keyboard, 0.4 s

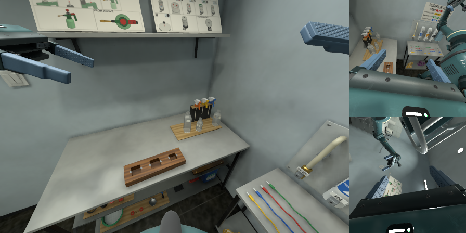R 151 -50 109, -99 -10 -2, 9 -80 -59, 110. L -207 54 263, 88 43 19, 20 2 -98, 110. Base. Head -2 34. Camera 676, 0 57 83, 100 0 0

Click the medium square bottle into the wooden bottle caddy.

R> d3 r45 w49 k31 q3 j21
